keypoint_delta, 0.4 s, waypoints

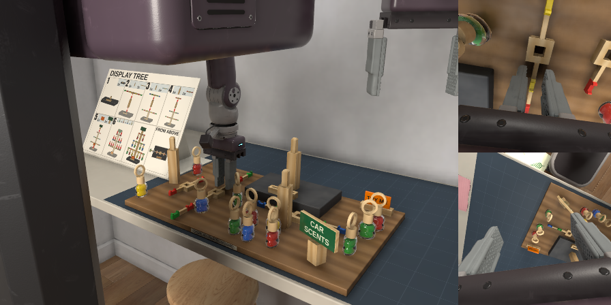R 245 91 533, 0 100 0, -100 0 7, 94. L -16 394 924, 0 100 0, -80 0 60, 23. Base. Camera 432, 0 32 95, 100 1 0

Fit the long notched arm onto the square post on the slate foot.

R500500500 L500509499500500502500500502 B500500500
